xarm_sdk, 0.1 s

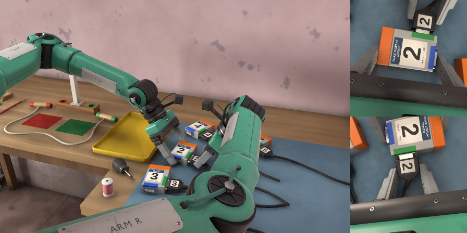R 635 181 23, -37 40 -84, 74 68 0, 39. L 593 251 18, 38 -42 -82, -73 -68 0, 96. Camera 270 -464 544, 35 81 -46, 92 -40 0
right.set_servo_cartesian([634.7, 180.9, 23.2, -179.7, -33.1, 132.4])
right.set_gripper_position(300)
left.set_servo_cartesian([593.4, 250.9, 18.0, 179.8, -34.5, -47.0])
left.set_gripper_position(745)

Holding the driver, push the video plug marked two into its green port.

right.set_servo_cartesian([634.7, 181.4, 24.0, -180.2, -33.3, 132.7])
right.set_gripper_position(439)
left.set_servo_cartesian([593.4, 251.3, 17.8, 179.5, -34.1, -46.3])
left.set_gripper_position(850)
